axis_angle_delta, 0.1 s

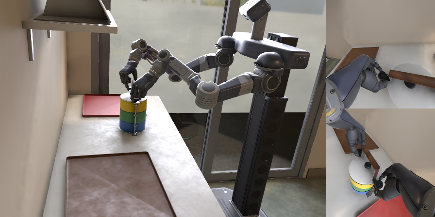R 616 -166 199, -15 21 -97, 81 58 0, 18, tips 15 24 125, 15 70 126, 7 43 74, -10 40 66, -21 39 60. L 620 1 199, 15 -21 -97, -81 -59 0, 18, tips 16 -23 125, 15 -70 125, 6 -43 74, -10 -40 66, -21 -39 59. Base. Camera 888 1340 706, -27 -89 -37, -96 26 9

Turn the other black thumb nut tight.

right position: 0.0 0.0 0.0; gripper: 1.5; thumb: 0.0 0.3 0.0; index: 0.0 -0.3 0.0; middle: 0.0 0.0 0.0; ring: 0.0 0.0 0.0; little: 0.0 0.1 0.0
left position: 0.0 0.0 0.0; rotation: 0.02 0.11 -0.99 0.3; gripper: 1.6; thumb: 0.0 -0.3 0.0; index: 0.0 0.3 0.0; middle: 0.0 0.0 0.0; ring: 0.0 0.0 0.0; little: 0.0 0.0 0.0
base: 0.0 0.0 0.0
